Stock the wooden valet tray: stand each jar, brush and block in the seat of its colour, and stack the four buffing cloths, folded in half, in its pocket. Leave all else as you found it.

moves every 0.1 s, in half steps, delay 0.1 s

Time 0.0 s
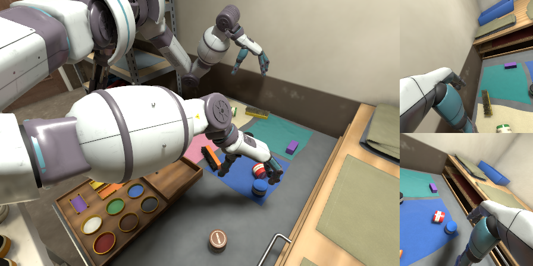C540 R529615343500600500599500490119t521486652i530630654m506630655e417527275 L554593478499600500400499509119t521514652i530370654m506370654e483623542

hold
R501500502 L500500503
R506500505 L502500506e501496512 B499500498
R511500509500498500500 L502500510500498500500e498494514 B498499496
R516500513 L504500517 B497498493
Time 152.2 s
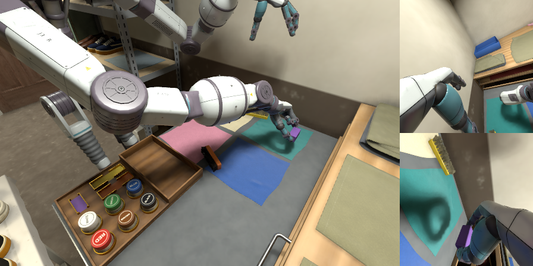C540 R588624403554573459561500580037t522519653i521597654m508555580e449556347 L565546455516599495406517529119t521514652i530370654m506370654e485572538

R399492463514478520500
R399494463513478522500
R399490463513480522500
R399492463510480522500e459440414
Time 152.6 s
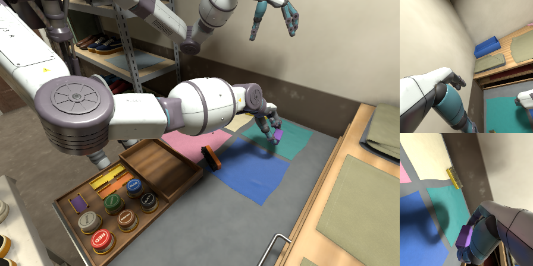C540 R567622396550582472548500587037t522519653i521597654m508555580e439549325 L565546455516599495406517529119t521514652i530370654m506370654e485572538

R397494465510478522500
R399492463510478522500
R399492463510480525500
R400492465508480526500
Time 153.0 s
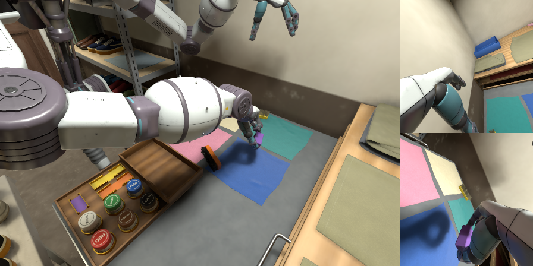C540 R547621390542589484536500593037t522519653i521597654m508555580e430539309 L565546455516599495406517529119t521514652i530370654m506370654e485572538

R401492467507478524500t499514499m500501499
R401494467507478524500
R400494465507478524500e449488462
R400494465504480524500
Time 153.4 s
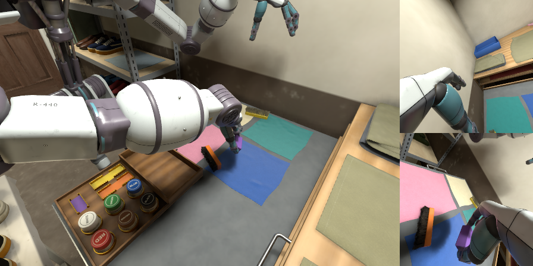C540 R526619383530595493522500598037t521519653i521597654m508556579e419535299 L565546455516599495406517529119t521514652i530370654m506370654e485572538

R400494465503480525500
R399496468503480525500
R401494467503478525500e458488475
R401494467502478523500e464484476
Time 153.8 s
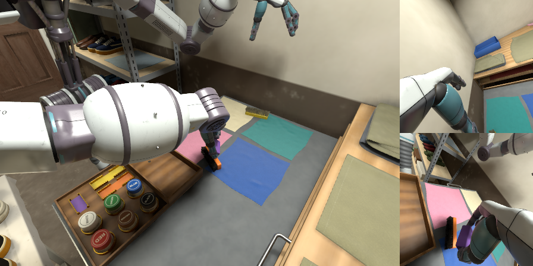C540 R506618377516599499508500600038t520519653i521597654m508556579e408533292 L565546455516599495406517529119t521514652i530370654m506370654e485572538

R403494465500478524500e466482480
R399500468499478527500e470486482
R402498468498478526500t502514498e472486485
R401502469497478527500e475488486
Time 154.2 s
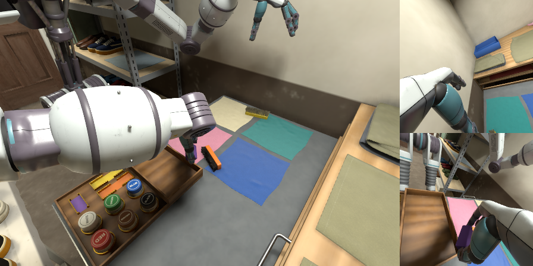C540 R485617370501600500493500600038t520519653i521597654m508556579e400529287 L565546455516599495406517529119t521514652i530370654m506370654e485572538

R401502469497478527500e478488489
R401504469495476528500e483488490
R402506468494476526500e484490491
R401508469492476527500e487492492
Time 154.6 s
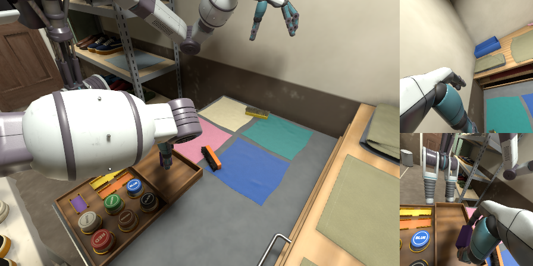C540 R465617364485599497477500597038t521519653i521597654m508556579e395527284 L565546455516599495406517529119t521514652i530370654m506370654e485572538

R402508471489476527500e488492494
R402508471489474527500e492492496
R400510472489474527500e490494497
R400510472488476525500e490496497
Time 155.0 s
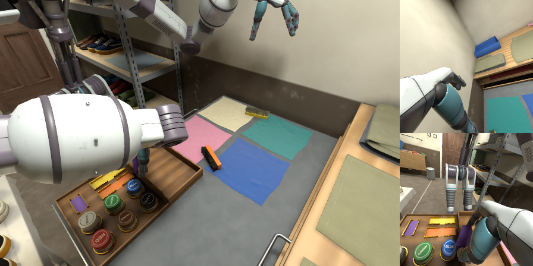C540 R444618358470595487461500592038t521519653i521597654m508556579e391525282 L565546455516599495406517529119t521514652i530370654m506370654e485572538

R398510473486476525500e490498497
R400510472486474525500e492500496
R398510473486474525500e492502499
R398510473484476523500e490504497
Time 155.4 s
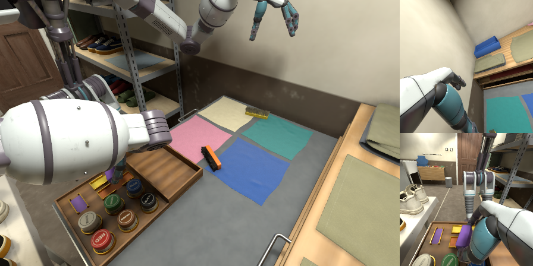C540 R423619352459588474446500584038t521519653i521597654m508556579e388524281 L565546455516599495406517529119t521514652i530370654m506370654e485572538

R398512473482476523500e490506500
R402526475482476520500e495516503
R414538477484478519500e503524508
R436560486488482514500
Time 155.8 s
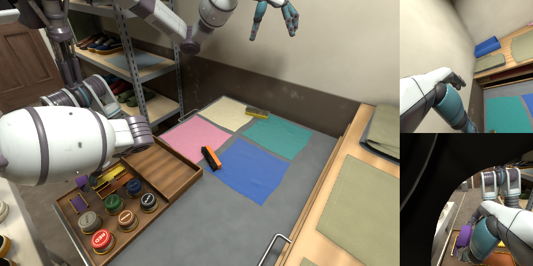C540 R403622346454578457432500574038t521519653i521597654m508556579e386525281 L565546455516599495406517529119t521514652i530370654m506370654e485572538

R464570491491488509500
R485560496495494503500
R492540499497498502500
R496520501498498501500
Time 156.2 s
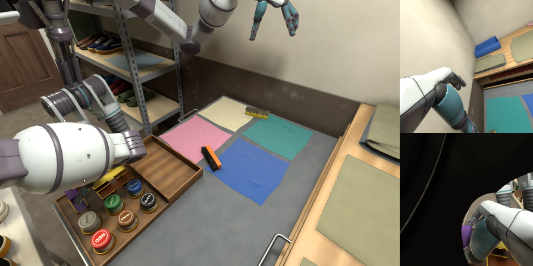C540 R394633343453571448426500567038t521519653i521597654m508556579e388533284 L565546455516599495406517529119t521514652i530370654m506370654e485572538

hold
hold
hold
hold
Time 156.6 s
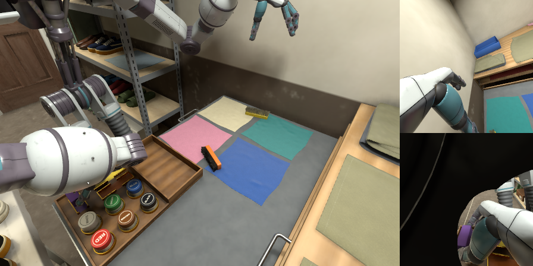C540 R394636343453571447425500567038t521519653i521597654m508556579e389535285 L565546455516599495406517529119t521514652i530370654m506370654e485572538

R502502499
R503504498
R503508498
R504510499
R503510500
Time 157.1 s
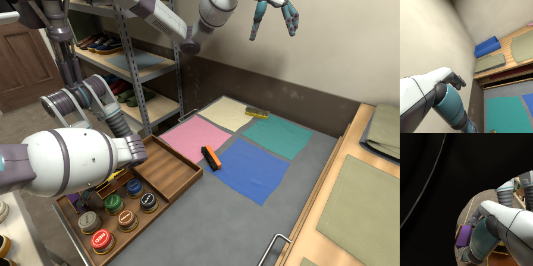C540 R394637342453571447426500567038t521519653i521597654m508556579e389535285 L565546455516599495406517529119t521514652i530370654m506370654e485572538

R503510500
R500512500
R500512500
R500512500
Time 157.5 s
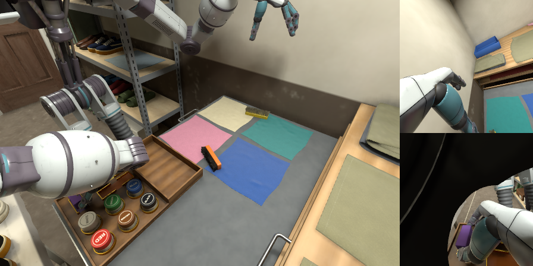C540 R394639343453571447426500567038t521519653i521597654m508556579e390537286 L565546455516599495406517529119t521514652i530370654m506370654e485572538

R500510500
R500510500
R500510500
R500512500e508502504
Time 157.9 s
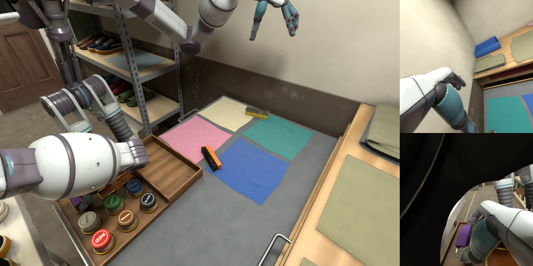C540 R394641342453571447426500567037t522519653i522597654m508556579e390538286 L565546455516599495406517529119t521514652i530370654m506370654e485572538

R500498500e499498498
hold
hold
hold
